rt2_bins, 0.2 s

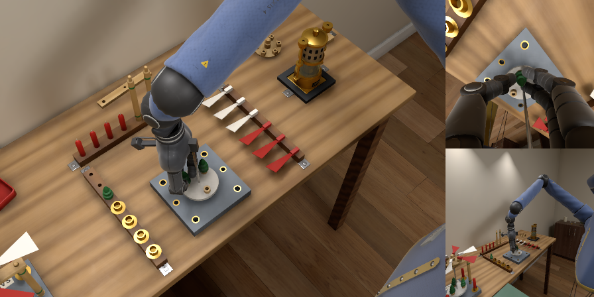R 651 96 926, -6 -8 -100, 55 -83 4, 7, tips 0 -17 176, 15 13 178, -15 13 178. Base. Camera 192 506 1972, 35 -42 -84, -76 -64 0

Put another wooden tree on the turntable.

0 128 128 128 128 128 128 240 128 125 128 128 131 128 128 130 128 128 128 128
